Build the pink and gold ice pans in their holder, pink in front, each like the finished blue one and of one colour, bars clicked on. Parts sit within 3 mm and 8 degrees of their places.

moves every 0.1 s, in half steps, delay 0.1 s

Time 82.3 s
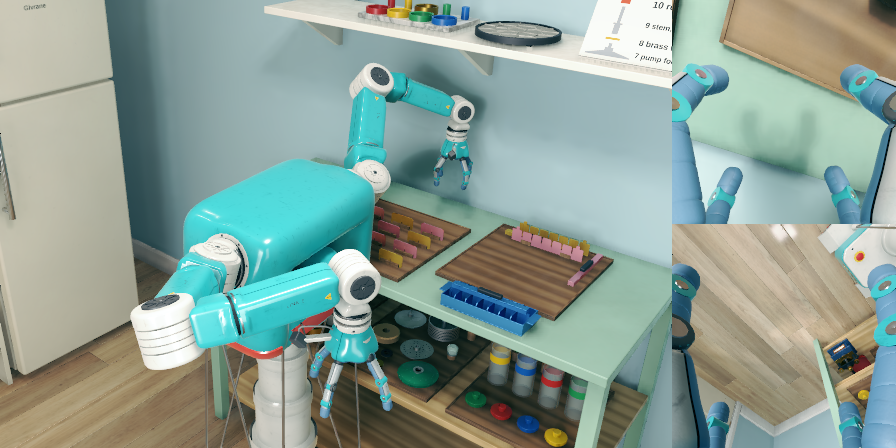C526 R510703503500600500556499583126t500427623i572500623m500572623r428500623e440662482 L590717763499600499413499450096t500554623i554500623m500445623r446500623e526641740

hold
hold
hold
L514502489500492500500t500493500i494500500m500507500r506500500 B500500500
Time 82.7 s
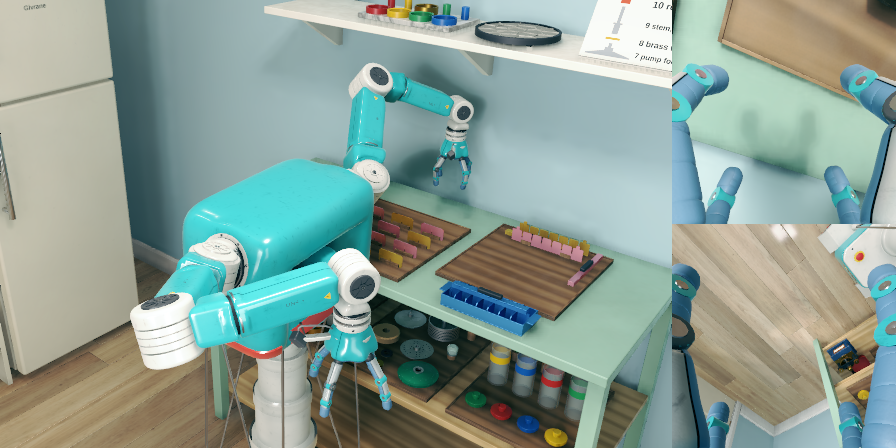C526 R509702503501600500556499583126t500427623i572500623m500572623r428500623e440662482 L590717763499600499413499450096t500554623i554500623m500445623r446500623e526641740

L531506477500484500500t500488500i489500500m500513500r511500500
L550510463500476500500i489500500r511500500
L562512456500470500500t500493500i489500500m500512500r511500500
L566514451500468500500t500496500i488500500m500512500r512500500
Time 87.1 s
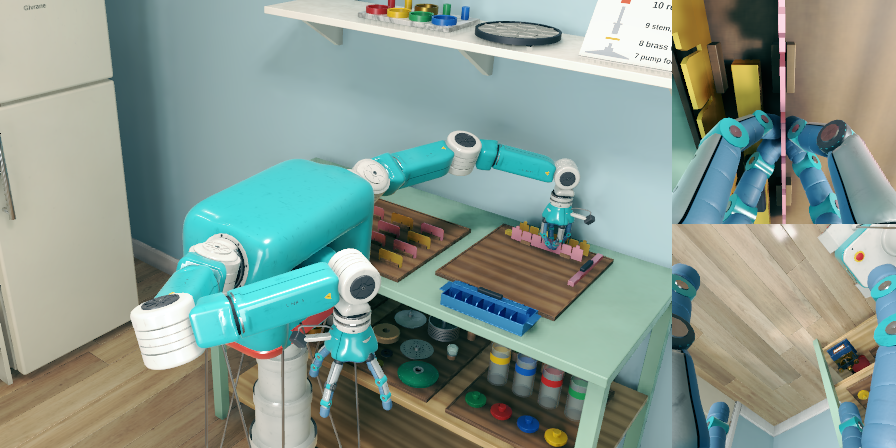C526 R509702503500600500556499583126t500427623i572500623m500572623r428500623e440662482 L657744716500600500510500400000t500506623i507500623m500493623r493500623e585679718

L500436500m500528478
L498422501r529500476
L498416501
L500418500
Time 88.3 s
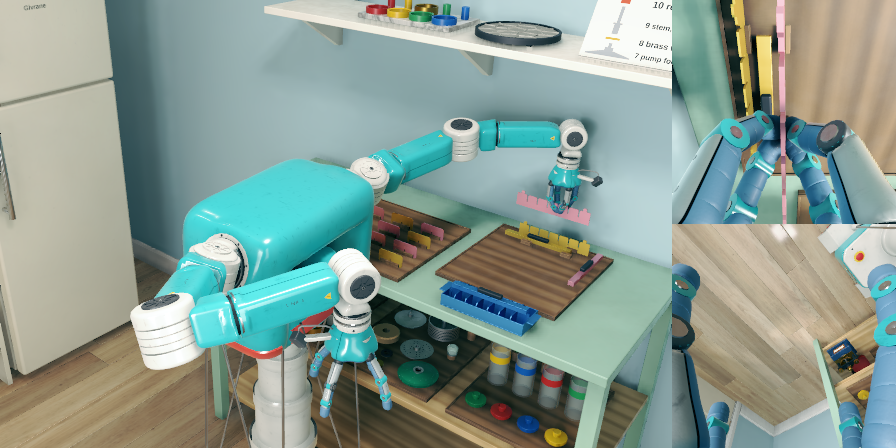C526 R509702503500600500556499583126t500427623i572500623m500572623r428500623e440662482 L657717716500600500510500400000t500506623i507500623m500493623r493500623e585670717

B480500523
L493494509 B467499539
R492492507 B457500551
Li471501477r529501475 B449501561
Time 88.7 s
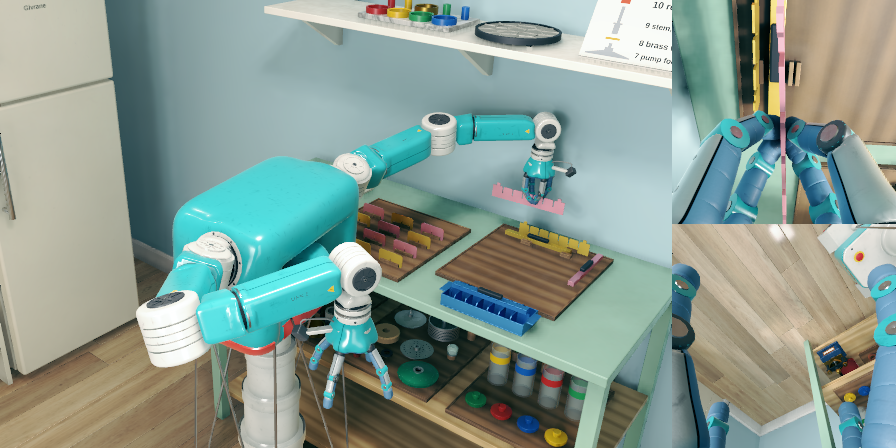C526 R508702513501600500548499588126t500427623i572500623m500572623r428500623e441662486 L635717739500600500519500402000t500506623i507500623m500493623r493500623e563670734

R503500501 L500500500i471501477r529501475 B445501572
Li471501478r530501475 B445502578
Li471501478r530501475 B448503577
Li471501478r530501475 B456504576
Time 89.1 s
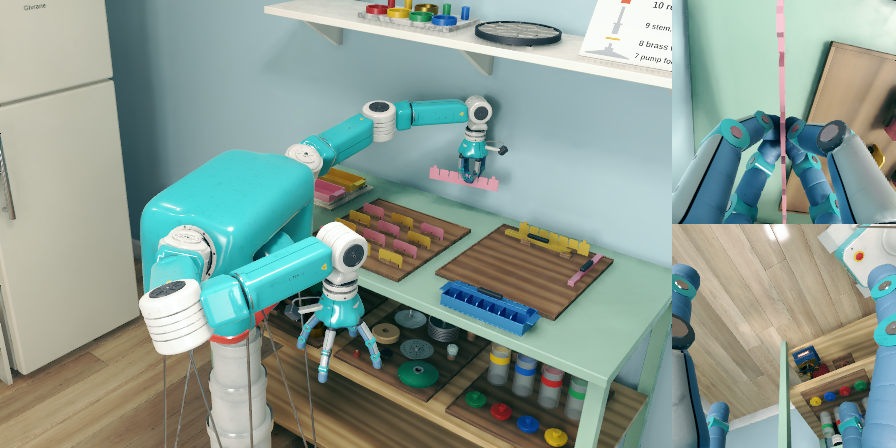C526 R503702530501600500534499594126t500427623i572500623m500572623r428500623e441662493 L594717773500600500534500406000t500506623i507500623m500493623r493500623e524670757

L502498499500498500500i471502477m499528478r530501474 B467505568
Li471502477m499528478r530501474 B480505555
Li471502477m499528478r530502474
R503500498 L503498498i471502477m499528478r530502474 B500506524
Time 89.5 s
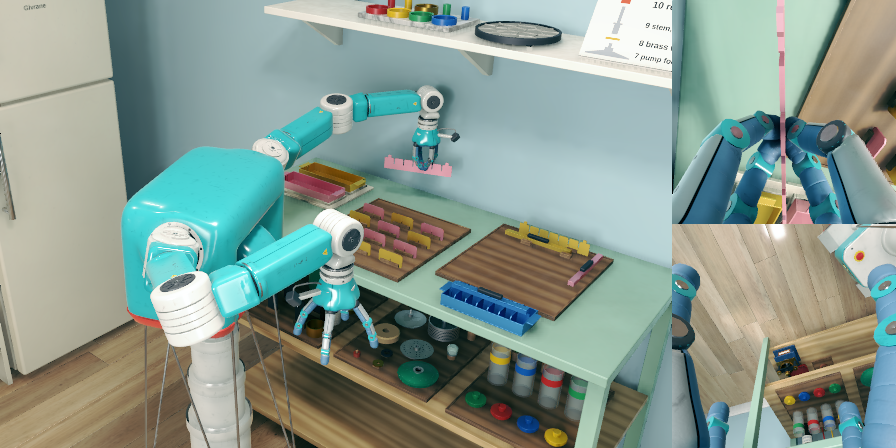C526 R506702542501600500523499597126t500427623i572500623m500572623r428500623e449662498 L568717793500600500545500411000t500506623i507500623m500493623r493500623e500670769

R502500496 Li471502477m499528478r530502474 B502506510
L501496495500502500500i471502477m499528478r530502474
Li471502477m499528478r530502474
L498496501i471502477m499528478r530502474
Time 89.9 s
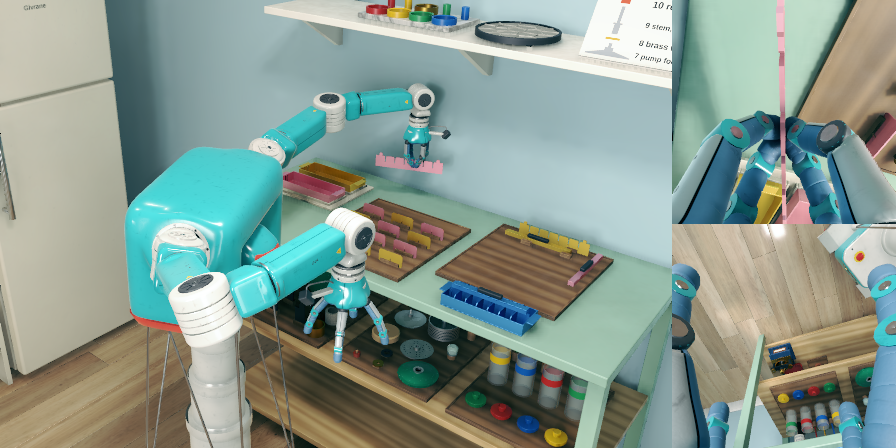C526 R508702542500600501521499598126t500427623i572500623m500572623r428500623e451662498 L565717795500600500546500411000t500506623i507500623m500493623r493500623e498670770

R500498500 Li471502478m499528479r530502474
Li471502478m499528479r530502474
Li471502478m499528479r530502474
Li471502478m499528478r530502474
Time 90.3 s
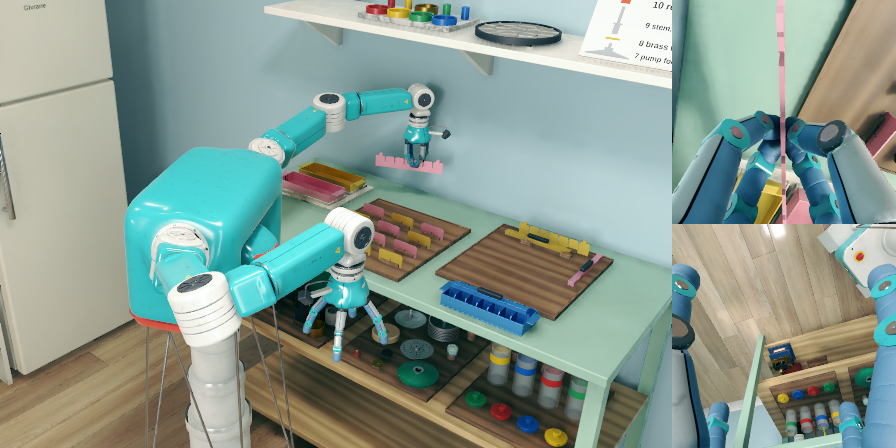C526 R508702542500600501521499598126t500427623i572500623m500572623r428500623e451662498 L566717795500600500546500411000t500506623i507500623m500493623r493500623e498670770

Li471502478m499528478r530502474
Li471502478m499528478r530502474
Li471503478m499528479r530502474
L491498501i471503478m499528479r530502474 B500500500
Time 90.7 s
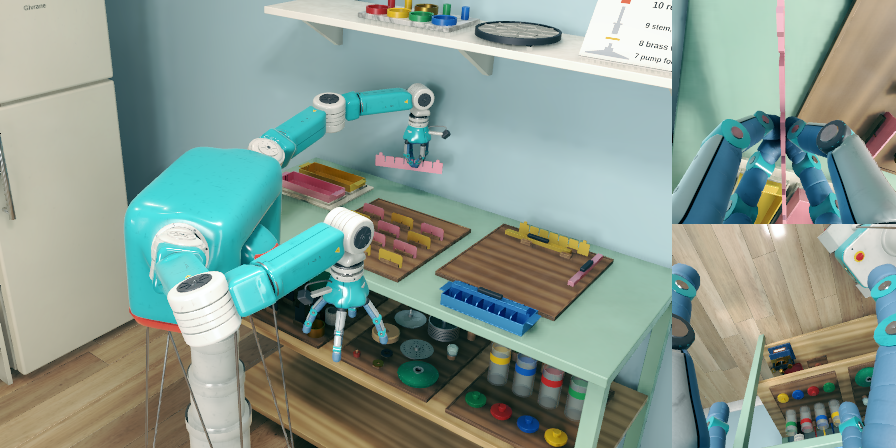C526 R508702542500600501521499598126t500427623i572500623m500572623r428500623e451662498 L566717795500600500546500411000t500506623i507500623m500493623r493500623e498670770

L469500507500504500500i471503478m499528479r530502474
L441502514500508500500i471503478m499527478r530502474
L418506519500512500500t499477483i471503478m499527478r530503474
L401510522500514500500t499477483i471503478m499527479r530503474
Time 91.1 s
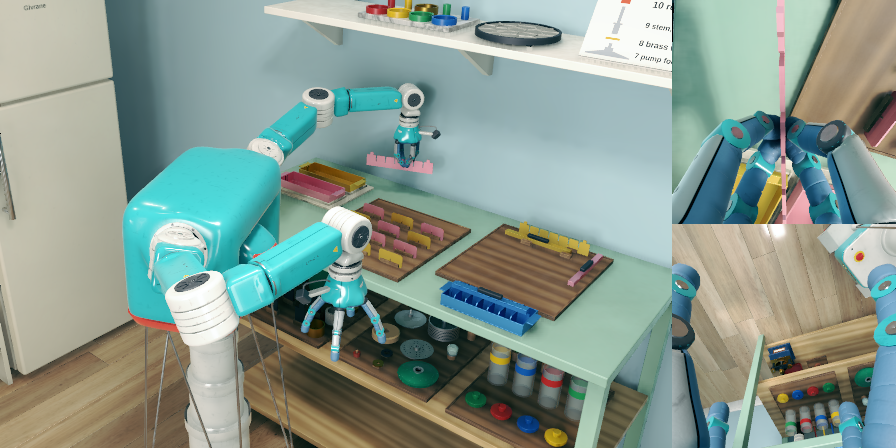C526 R507703542500600501521499598126t500427623i572500623m500572623r428500623e451662498 L554719797500600501541501409000t500506623i507500623m500493623r493500623e485666775

L391508523499514498500t499477483i471503478m499527479r530503474
L389508524497514499500t499477483i471503478m499527479r530503474
L392510522498514501500t499477483i471503478m498527479r530503474
L393510524500514500500t499477483i471503478m498527479r530503474
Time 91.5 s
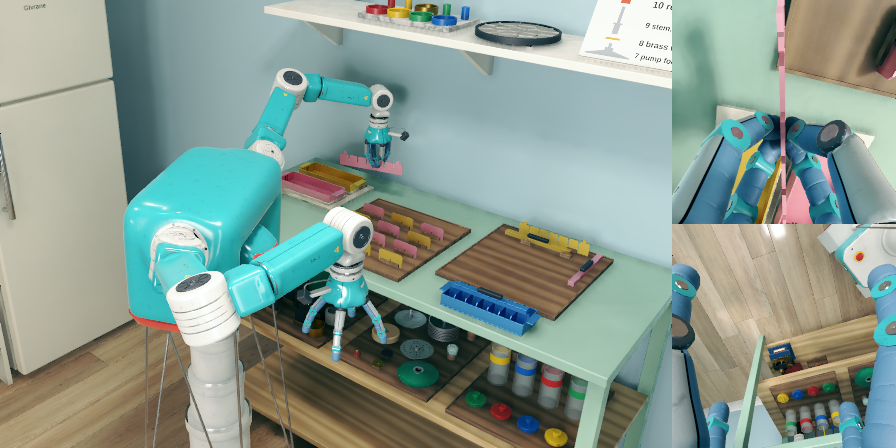C526 R508702542500600501521499598126t500427623i572500623m500572623r428500623e451662498 L534721801500600500532500405000t500506623i507500623m500493623r493500623e469656777

L392510525500514500500t499477483i471503478m498527479r530503474e425460487
L391508523498514501500t499477483i472503478m498527479r530503473
L393510524498514501500t499477483i472503478m498527479r530503473
L395512523500514500500t499477483i472503478m498527479r530503473
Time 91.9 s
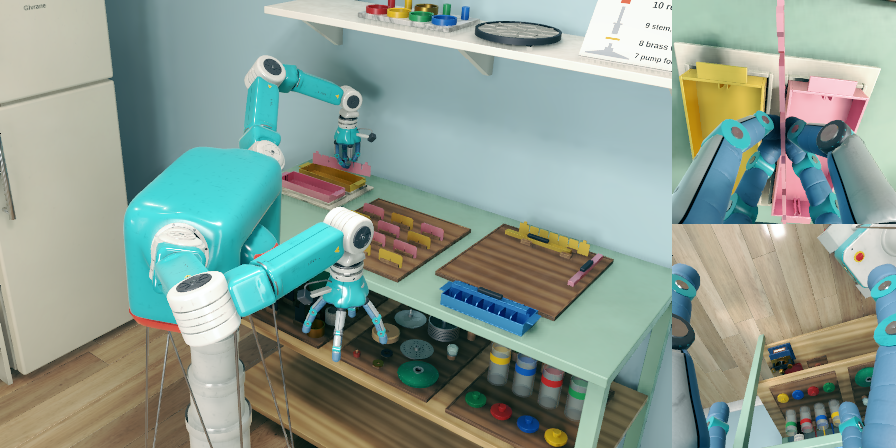C526 R508702542500600501521499598126t500427623i572500623m500572623r428500623e451662498 L507724807500600500520500402000t500506623i507500623m500493623r493500623e449644773

L399518523500514500500t499477483i472503478m498527479r530503473
L414526519501512502500t499477483i472503478m498527479r530503473
L444536512501508502500t499477483i472503478m498527479r530503473
L474536506t499477483i472503478m498527479r530503473
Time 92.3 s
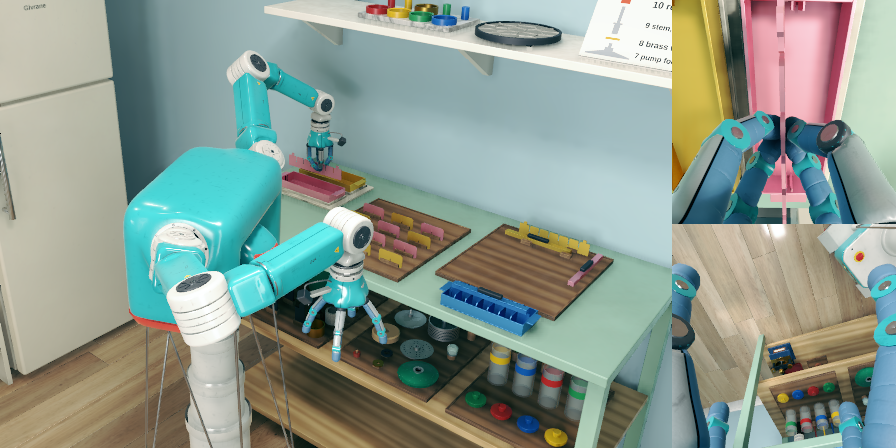C526 R508702542500600501521499598126t500427623i572500623m500572623r428500623e451662498 L489730811500600500512500401000t500506623i507500623m500493623r493500623e441642770

L490522503t499477483i472503478m498527479r530503473
Lt499477483i472503478m498527479r530503473
Lt499477483i472503478m498527479r530503473
L500496500t499477483i472503478m498527479r530503473
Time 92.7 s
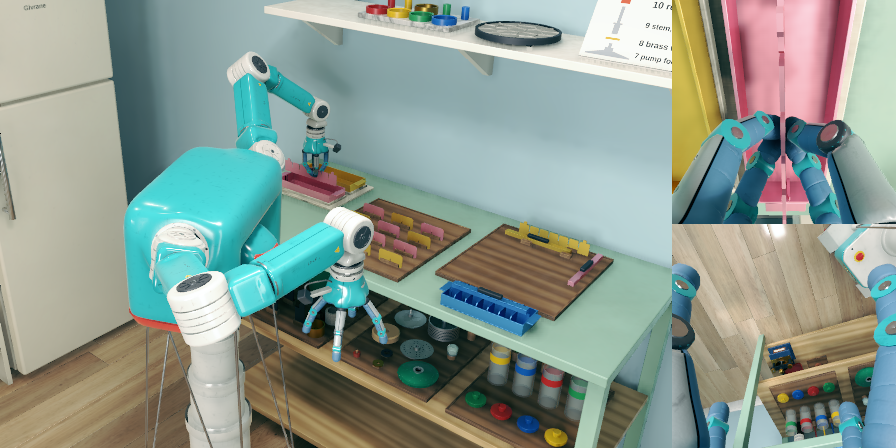C526 R508702542500600501521499598126t500427623i572500623m500572623r428500623e451662498 L488734811500600500512500401000t500506623i507500623m500493623r493500623e441643771

L501496497501502502500t499477483i472504479m498527480r530503473
L505498492503502505500t499477483i472504479m498527480r530503473
L507498489504502507500t499477483i472504479m498527480r530503473
L506500490504502507500t499477483i472504479m498527480r530503473
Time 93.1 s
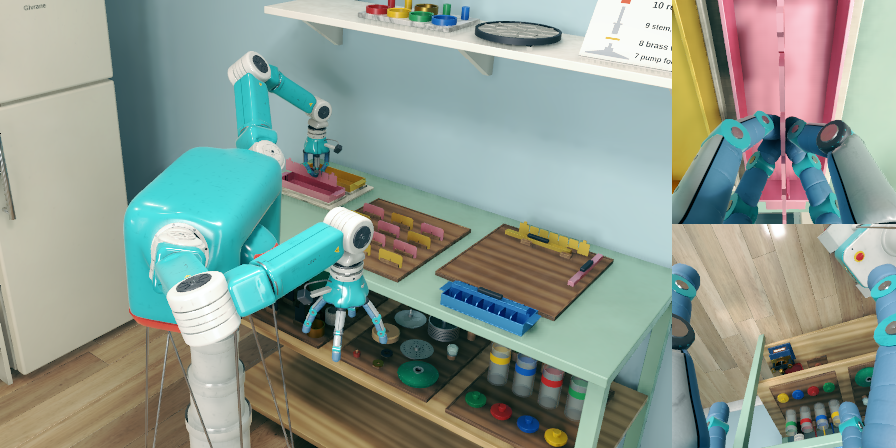C526 R508702542500600501521499598126t500427623i572500623m500572623r428500623e451662498 L489734810497600502510502401000t500506623i507500623m500493623r493500623e443642771

L503504493t499477483i472504479m498526480r531503473
L501514497t499477483i472504479m498526480r531503473
L499520498t499477483i472504479m498526480r531503473
L502514499t499477483i472504479m498526480r531503473
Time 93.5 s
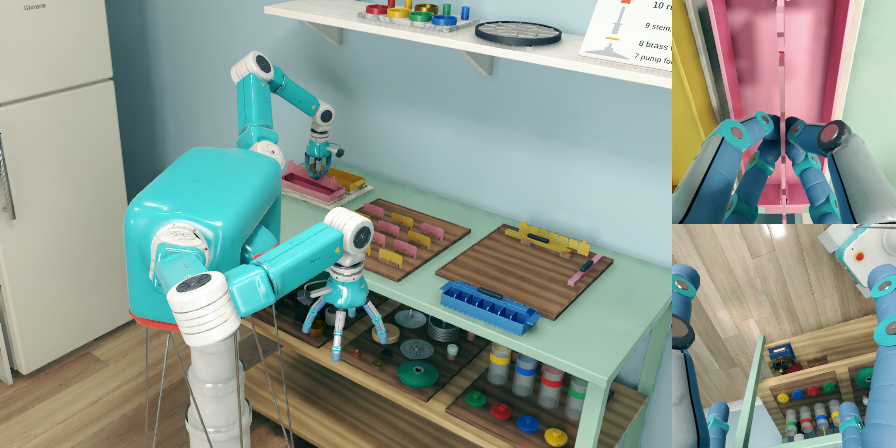C526 R508702542500600501521499598126t500427623i572500623m500572623r428500623e451662498 L489737809495600503510504401000t500506623i507500623m500493623r494500623e444643771

L505508497496500498500t499477483i472504479m498526480r531503473e499510505
L502508499494500494500t499477483i472504479m498526480r531503473e492512507
L497512502493500492500t499477483i472504479m498526480r531503473
L493514504495500491500t499477483i472504479m498526480r531503473
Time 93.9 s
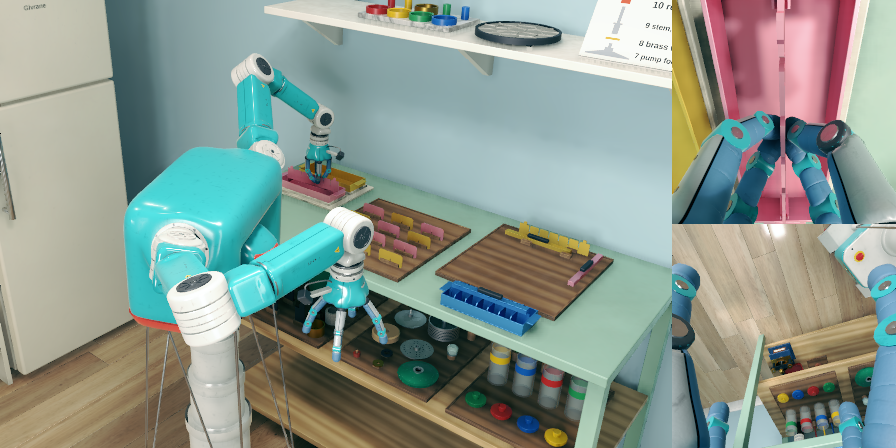C526 R508702542500600501521499598126t500427623i572500623m500572623r428500623e451662498 L490739809499600499510499401000t500506623i507500623m500493623r494500623e444645773

L495516503496500493500t499477483i472504479m498526480r531503473
L495520503498500497500t499477483i472504479m498526480r531503473
L497524502497500499500t499477483i472504479m498526480r531503473
L497524502i470500475m500529476r529500476
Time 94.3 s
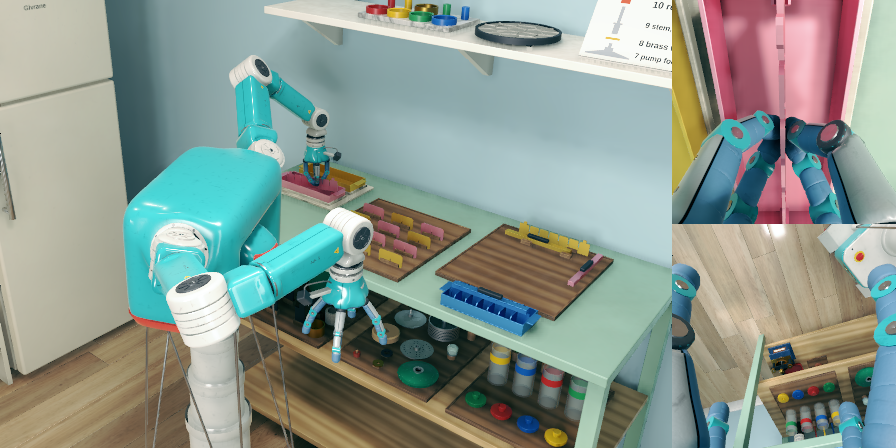C526 R507703542500600501521499598126t500427623i572500623m500572623r428500623e451662498 L489741809504600497510497401000t500506623i507500623m500493623r494500623e443646773

hold
hold
L497510502
L497496502
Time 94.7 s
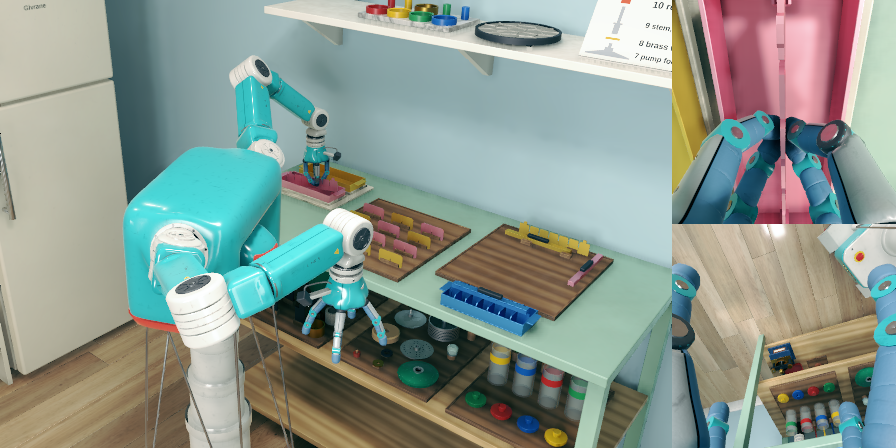C526 R508703542500600501521499598126t500427623i572500623m500572623r428500623e451662498 L489741809503600497510496401000t500506623i507500623m500493623r493500623e443646773

L497482502
L498466501
L499462498
L500468500
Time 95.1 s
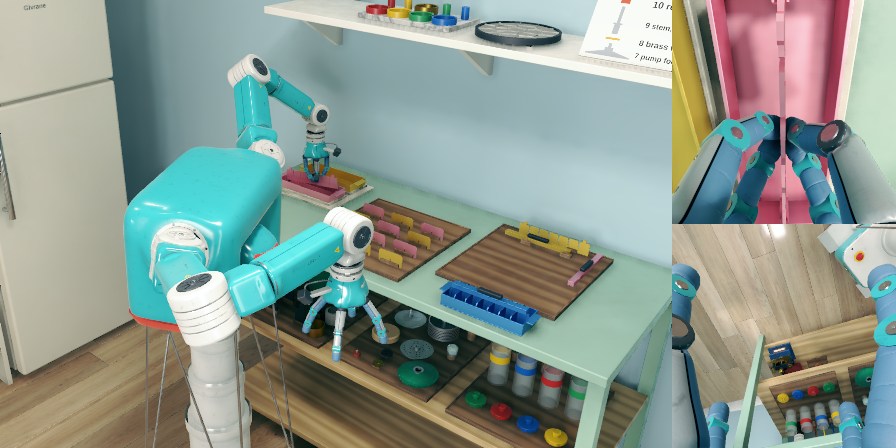C526 R508702542500600501521499598126t500427623i572500623m500572623r428500623e451662498 L489736809503600496510496401000t500506623i507500623m500493623r493500623e441645772

L500482500
hold
L500496500
hold
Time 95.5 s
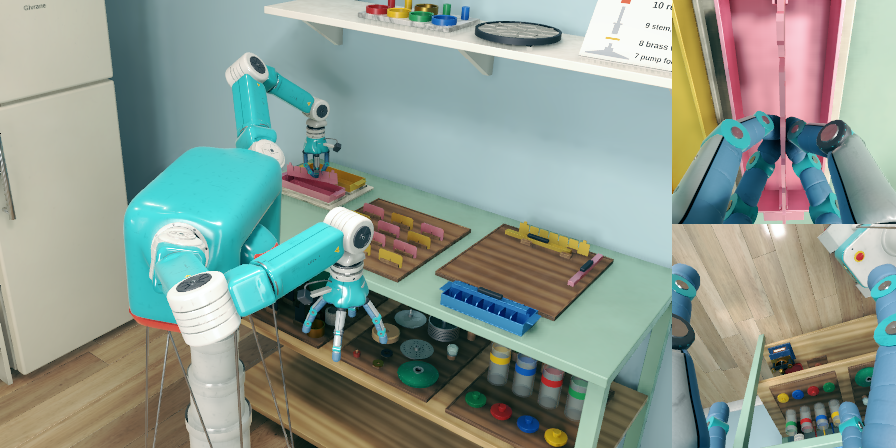C526 R508702542500600501521499598126t500427623i572500623m500572623r428500623e451662498 L489733809502600496510496401000t500506623i507500623m500493623r493500623e440643771

hold
hold
hold
L500500500
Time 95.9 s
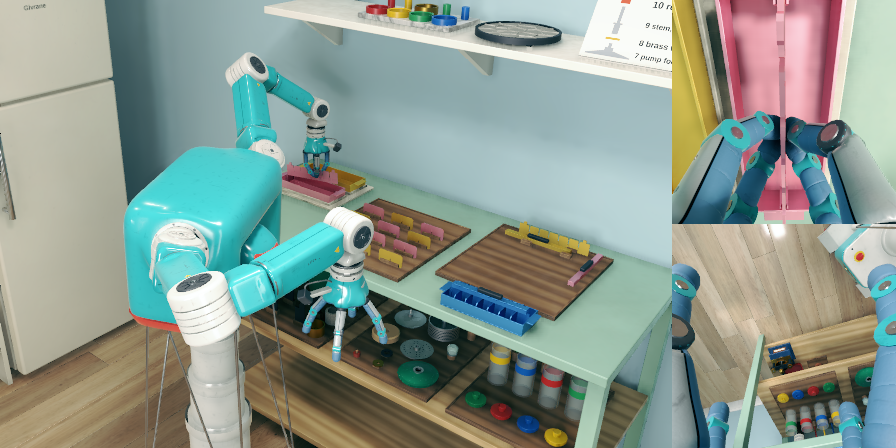C526 R508702542500600501521499598126t500427623i572500623m500572623r428500623e451662498 L489733809502600496510496401000t500506623i507500623m500493623r493500623e440643771

hold
hold
hold
L500498500507500508500
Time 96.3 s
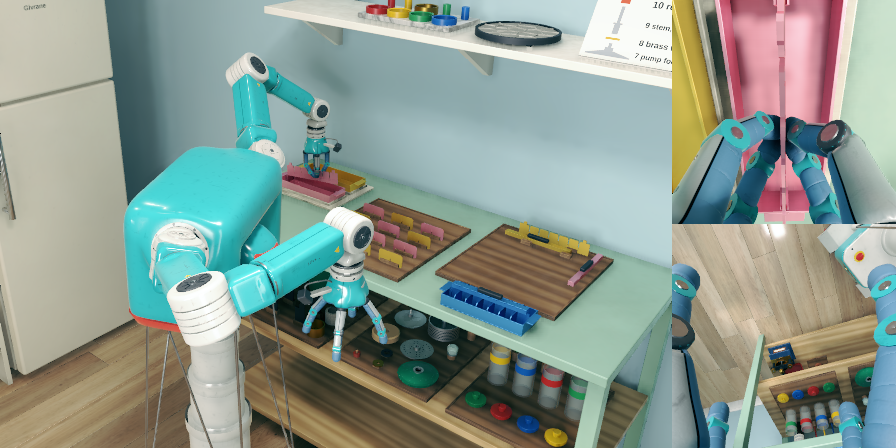C526 R508702542500600501521499598126t500427623i572500623m500572623r428500623e451662498 L489734809502600496510496401000t500506623i507500623m500493623r493500623e440643771

L500500500514500515500
L501502497516500519500
L501504497513500518500
L498512501509500511500
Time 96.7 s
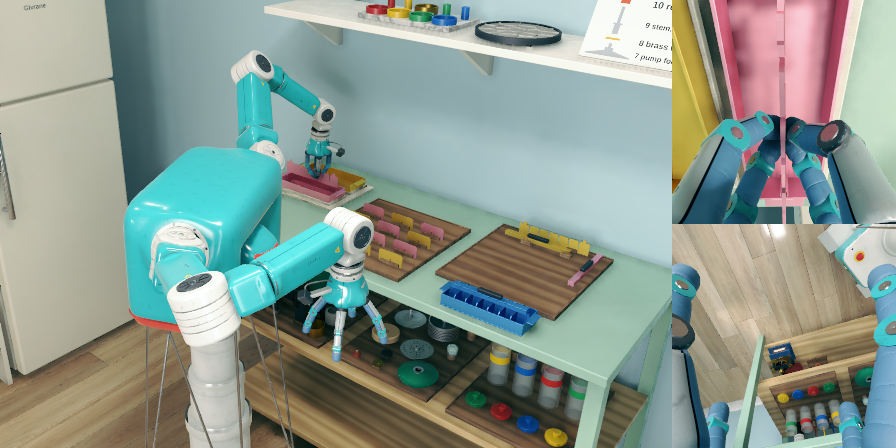C526 R508702542500600501521499598126t500427623i572500623m500572623r428500623e451662498 L489734809490599507510508401000t500506623i507500623m500493623r493500623e445641771

L498520501
L501516497
L504510495499500498500
L503510498495500496500
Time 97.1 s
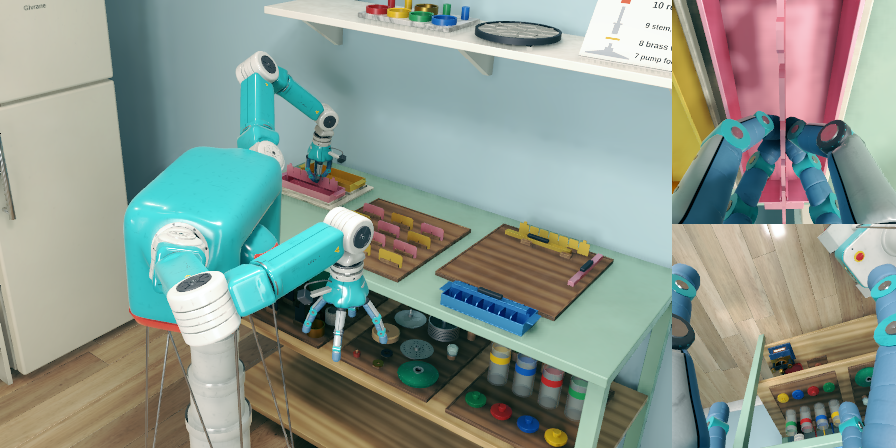C526 R508702542500600501521499598126t500427623i572500623m500572623r428500623e451662498 L490738809489599508510509401000t500506623i507500623m500493623r493500623e448642772

L498512501493500492500
L496514505494500490500
L495516503495500491500
L495520503
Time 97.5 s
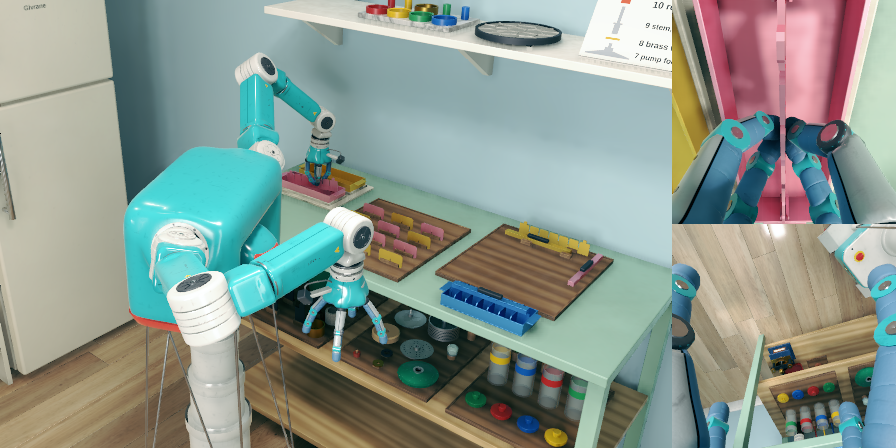C526 R508702542500600501521499598126t500427623i572500623m500572623r428500623e451662498 L490741809496600503510503401000t500506623i507500623m500493623r493500623e446644773

L497526502497500499500
L498528501
hold
hold
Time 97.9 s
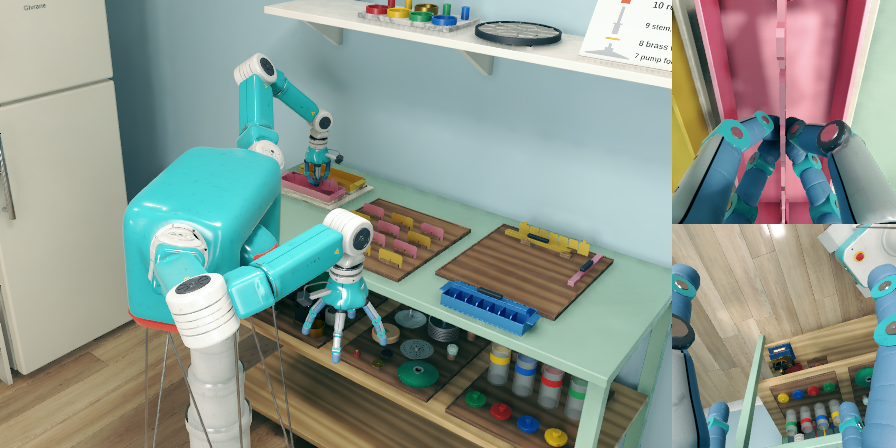C526 R507703542500600501521499598126t500427623i572500623m500572623r428500623e451662498 L489741809497600503510503401000t500506623i507500623m500493622r493500623e446644773

hold
L498514501
L498500501
L498484501
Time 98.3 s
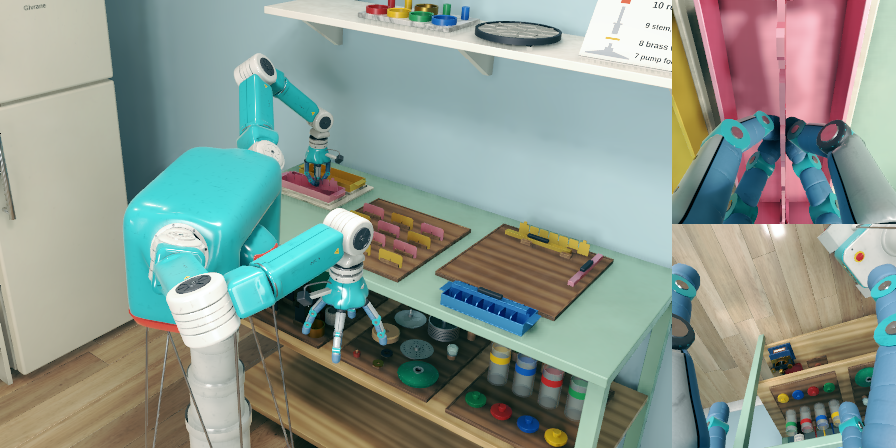C526 R508703542500600501521499598126t500427623i572500623m500572623r428500623e451662498 L489741809497600502510502401000t500506623i507500623m500493622r493500623e446644773

L498470501
L497462499
L499468498
L500482500
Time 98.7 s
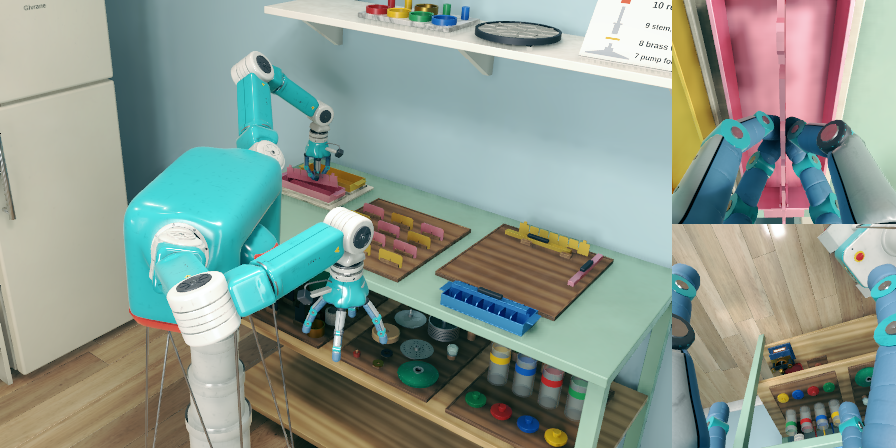C526 R508702542500600501521499598126t500427623i572500623m500572623r428500623e451662498 L489735809496600502510502401000t500506623i507500623m500493623r493500623e444642771

hold
hold
hold
L500498500507500508500e505502501
L500500500511500514500
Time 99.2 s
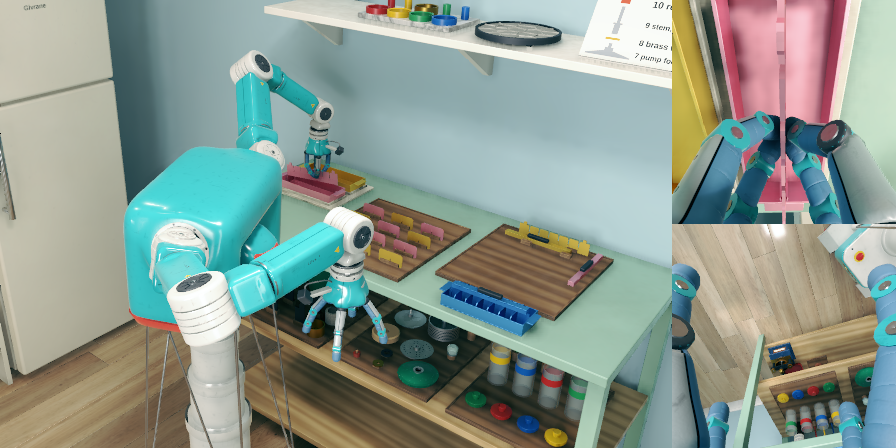C526 R508702542500600501521499598126t500427623i572500623m500572623r428500623e451662498 L489734809496600503510503401000t500506623i507500623m500493623r493500623e444642771

L502500499513498518500
L502502499513498518500
L500510500509500511500
L497518499
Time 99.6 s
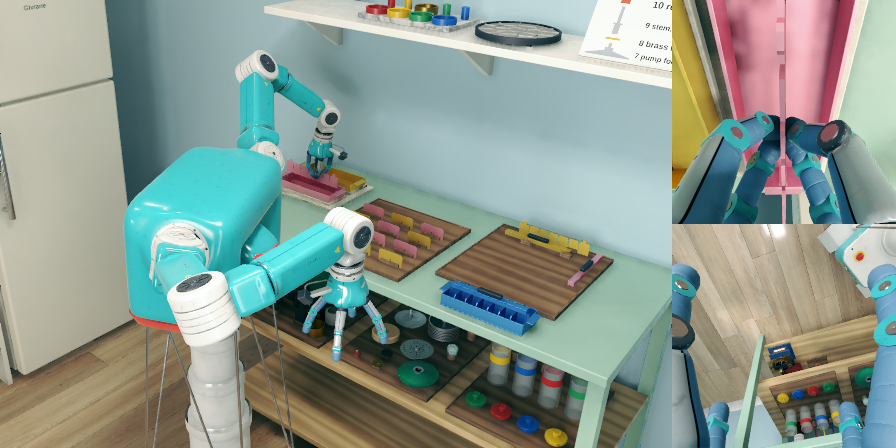C526 R508702542500600501521499598126t500427623i572500623m500572623r428500623e451662498 L489734809484598511510513401000t500506623i507500623m500493623r493500623e448641771

L501518497
L504510495498500497500
L502508499496500493500
L498510501493500492500
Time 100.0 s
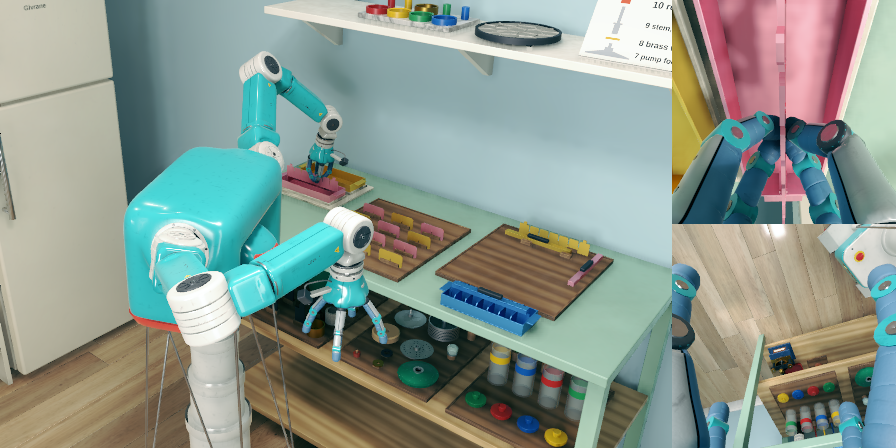C526 R508702542500600501521499598126t500427623i572500623m500572623r428500623e451662498 L490738809484598511510513401000t500506623i507500623m500493623r493500623e449642772

L496514505493500492500
L496516505494500494500
L497520502497500495500
L499524498
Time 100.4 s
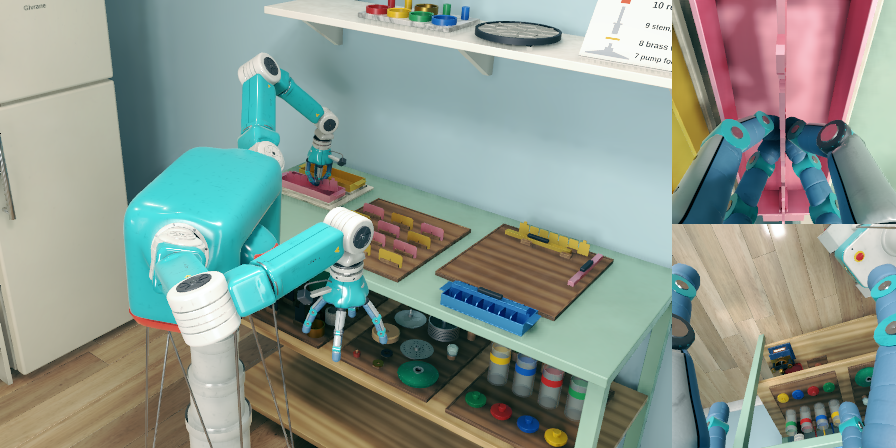C526 R508702542500600501521499598126t500427623i572500623m500572623r428500623e451662498 L490741809489599507511508401000t500506623i507500623m500493623r493500623e449644773

L499526498
hold
hold
L500512500
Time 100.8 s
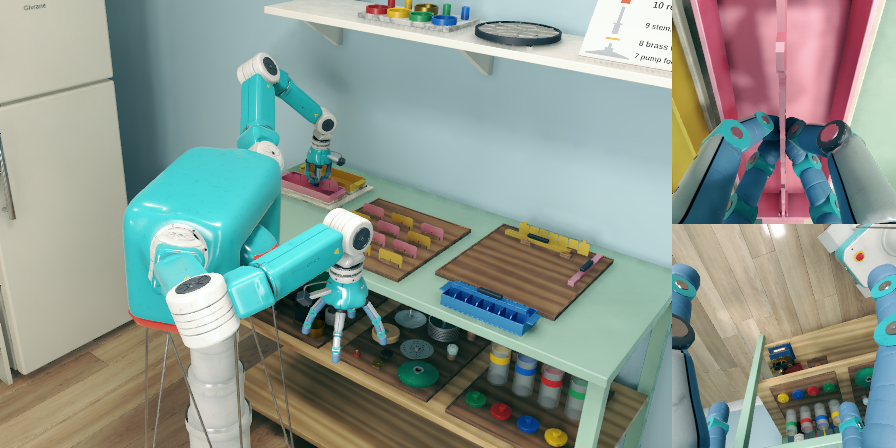C526 R507703542500600501521499598126t500427623i572500623m500572623r428500623e451662498 L489741809492599507511508401000t500506623i507500623m500493622r493500623e448644773

L500498500
L500484500
L499468498
L499462498500500500500
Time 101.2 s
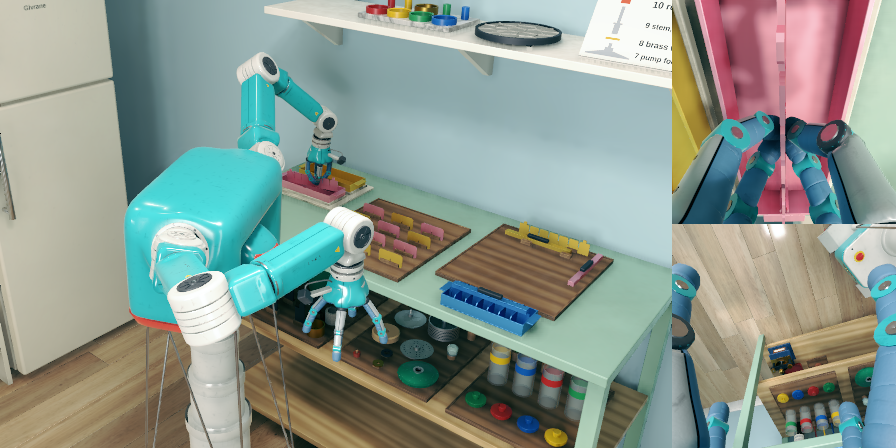C526 R508702542500600501521499598126t500427623i572500623m500572623r428500623e451662498 L489738809491599506511507401000t500506623i507500623m500493623r493500623e447642772

L500468500
L501482502
L500492500
hold
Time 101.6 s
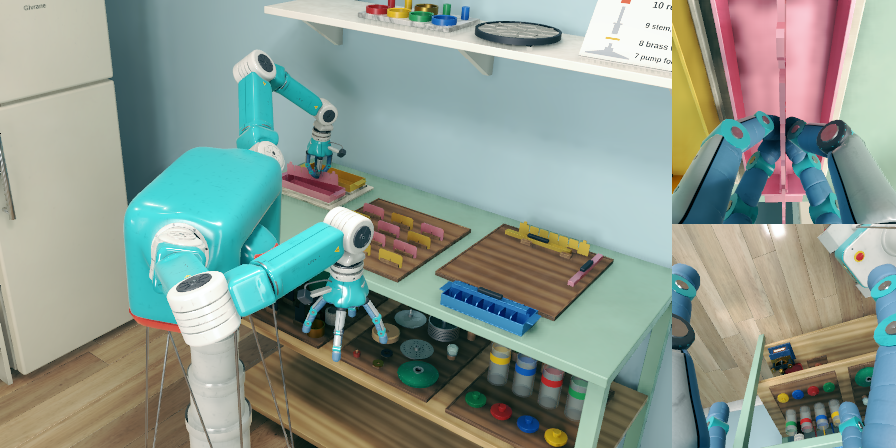C526 R508702542500600501521499598126t500427623i572500623m500572623r428500623e451662498 L490734809491599506511507401000t500506623i507500623m500493623r493500623e446641771

hold
L493496504491500489500
L491494508482500478500
L492504507487500482500
L497518502
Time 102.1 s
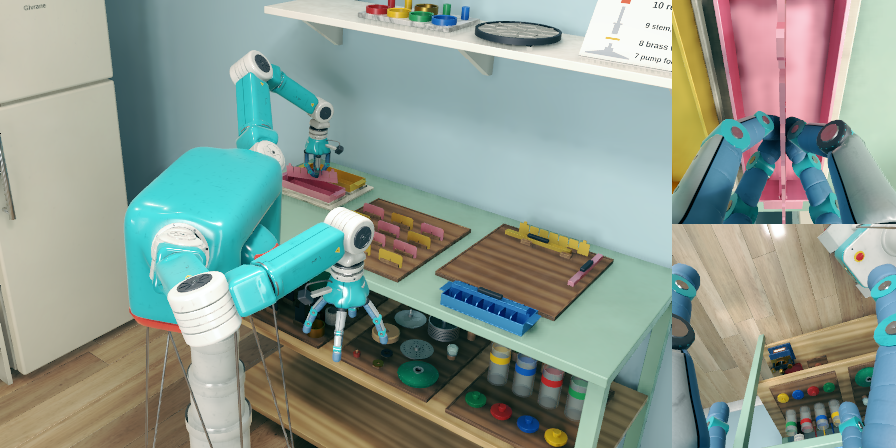C526 R508702542500600501521499598126t500427623i572500623m500572623r428500623e451662498 L489733810501600498511498401000t500506623i507500623m500493623r493500623e441643771

L497518502501500502500
L495512503502500503500
L497510502504500507500
L500514500507500508500
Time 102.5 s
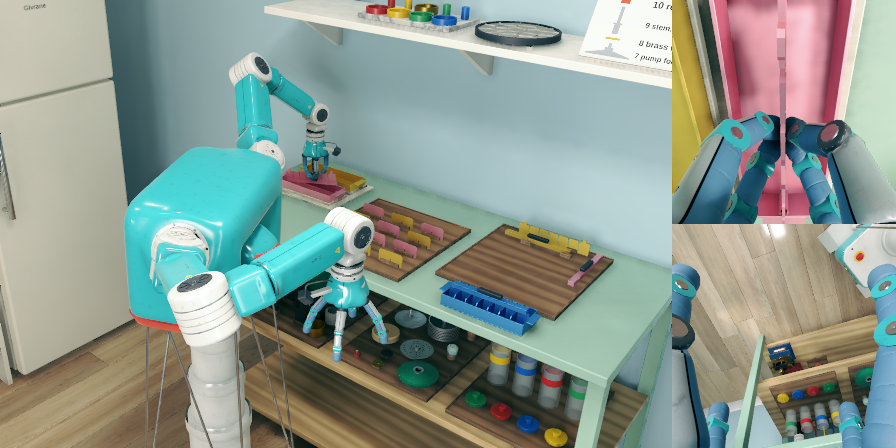C526 R508702542500600501521499598126t500427623i572500623m500572623r428500623e451662498 L488737810501600498511498401000t500506623i507500623m500493623r493500623e443643772

L504518495507500508500
L504520495505500509500
L504522495503500505500
L504524495502500503500
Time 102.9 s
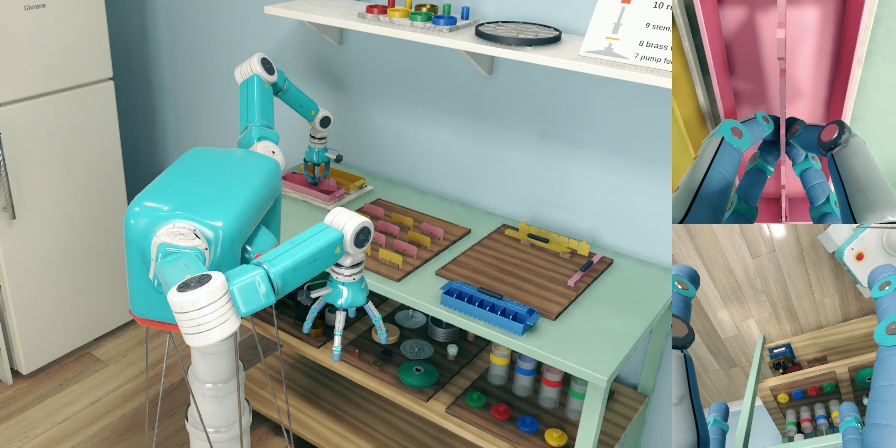C526 R508702542500600501521499598126t500427623i572500623m500572623r428500623e451662498 L489741810494600503511504401000t500506623i507500623m500493623r493500623e447644773

L504526495
hold
hold
L501502497
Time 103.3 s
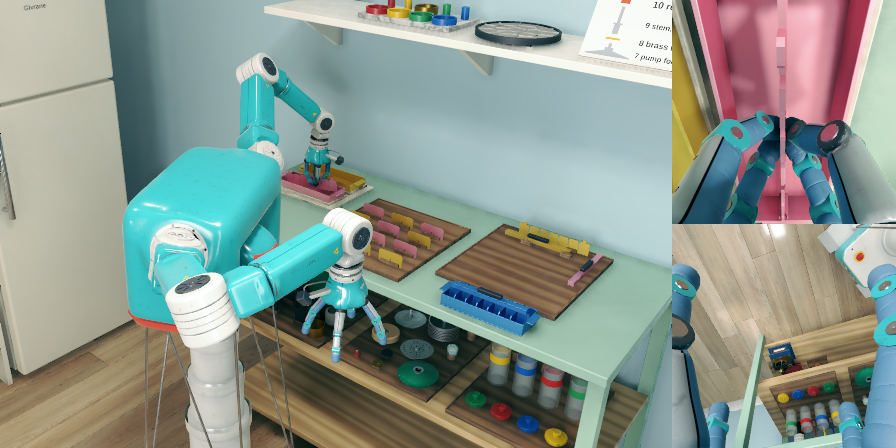C526 R507703542500600501521499598126t500427623i572500623m500572623r428500623e451662498 L489741810493600505511506401000t500506623i507500623m500493622r493500623e448644773

L499482498496502500500
L498476501499502503500
L497478499
L498488501504500502500
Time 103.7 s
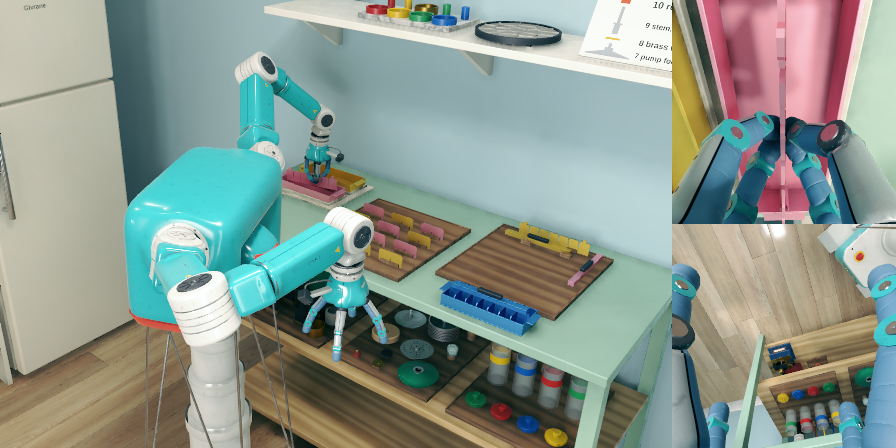C526 R508702542500600501521499598126t500427623i572500623m500572623r428500623e451662498 L489738810492600504510505401000t500506623i507500623m500493623r493500623e447643772

hold
hold
hold
hold
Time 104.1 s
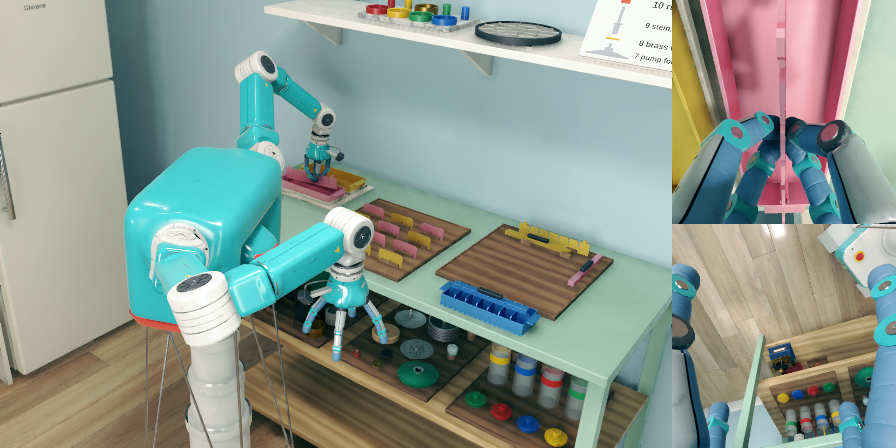C526 R508702542500600501521499598126t500427623i572500623m500572623r428500623e451662498 L489737810491599505510506401000t500506623i507500623m500493623r493500623e447642771

L498500501
L496502500
L497508499502500503500
L499514498504500507500
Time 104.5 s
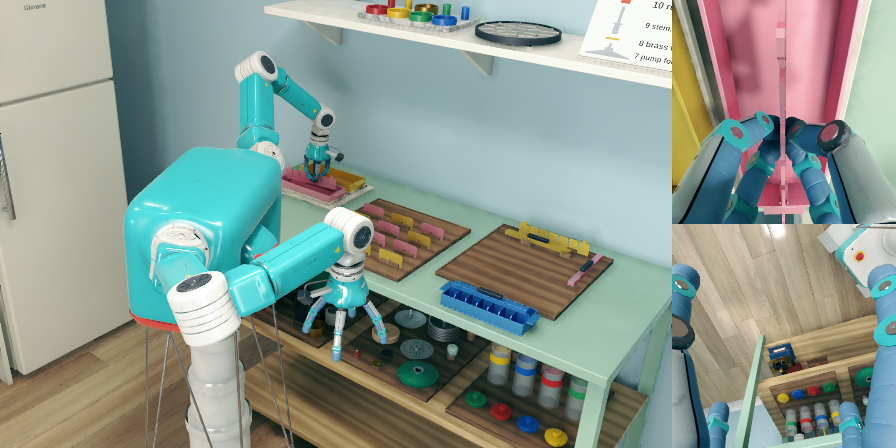C526 R508702542500600501521499598126t500427623i572500623m500572623r428500623e451662498 L488739810491599506510507401000t500506623i507500623m500493623r493500623e447642772

L502518496505500509500
L502518496506500506500
L500522496505500504500
L500522496502500503500
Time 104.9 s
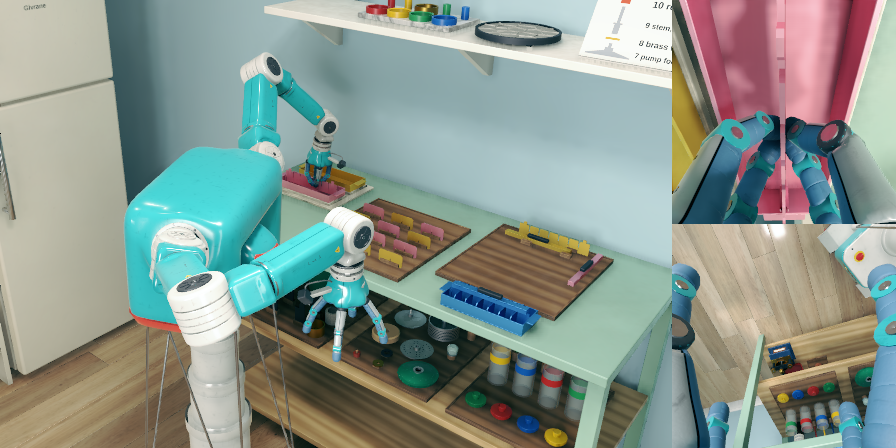C526 R508702542500600501521499598126t500427623i572500623m500572623r428500623e451662498 L489742810486599510510511401000t500506623i507500623m500493623r493500623e450643772

L501514497
hold
hold
hold
Lt500482488i476500483m500523483r523500483
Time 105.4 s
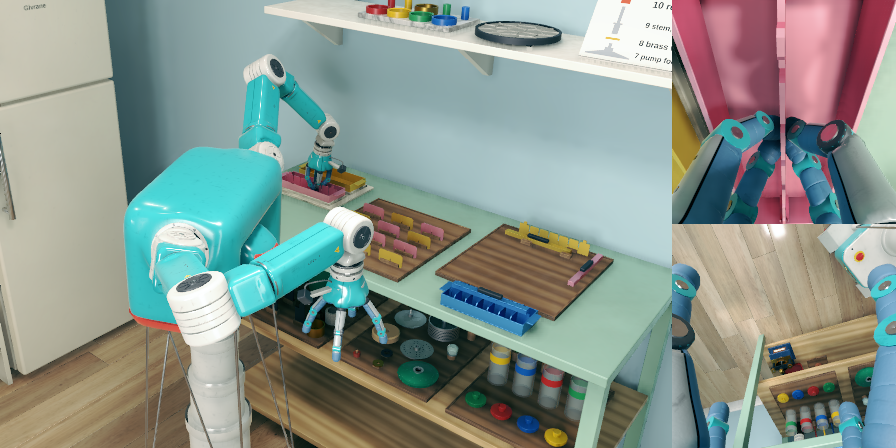C526 R508702542500600501521499598126t500427623i572500623m500572623r428500623e451662498 L489745810485598510509512401000t500506623i507500623m500493623r493500623e452644773

L499496498t500494496i491500495m500509495r509500495
L499494498t500501500i501500500m500499500r499500500e492504502
L499490498t500502500i502500500m500498500r498500500
L499480498t500503500i503500500m500497500r497500500
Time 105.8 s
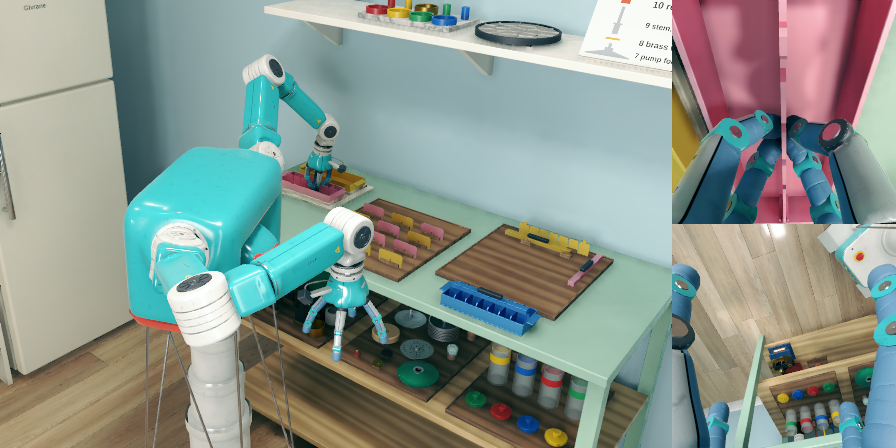C526 R508702542500600501521499598126t500427623i572500623m500572623r428500623e451662498 L489745809485598510509511401003t500508624i509500623m500491623r492500624e452645773

L499466498t500503499i503500499m500496499r496500499
L500452500t500513499i512500499m500488499r488500499
L500440500t500515499i515500499m500485500r485500499
L500422500t500511500i511500500m500490501r489500500
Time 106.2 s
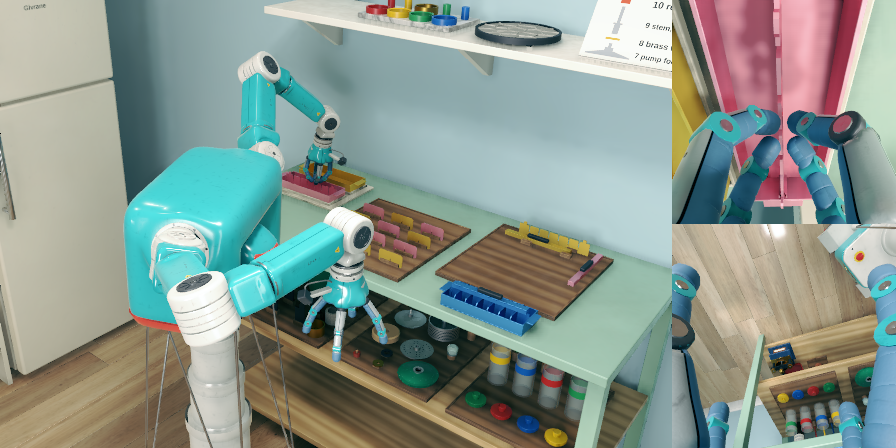C526 R508702542500600501521499598126t500427623i572500623m500572623r428500623e451662498 L489737809485598510509511401018t500516623i515500623m500485622r485500622e449642772

L500410500t500504500i505500501
L498418501r499500501
L498438501
L498466501
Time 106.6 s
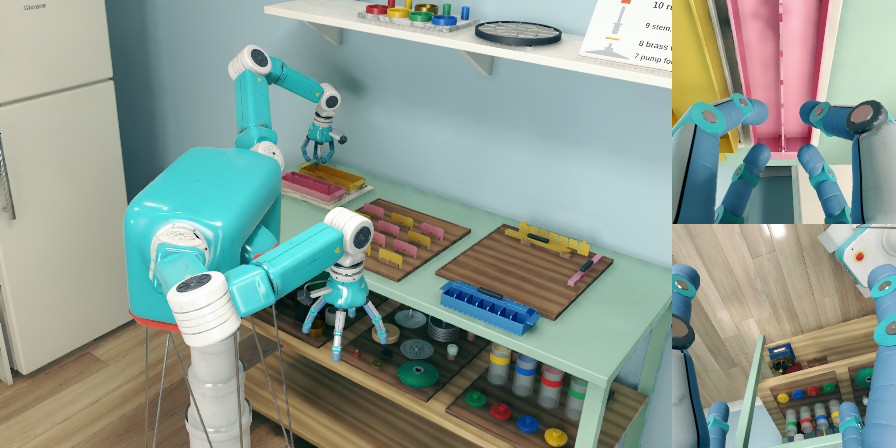C526 R508702542500600501521499598126t500427623i572500623m500572623r428500623e451662498 L489718809485598510509512401033t500523623i523500623m500477623r477500623e442637767

hold
L500498500
hold
hold
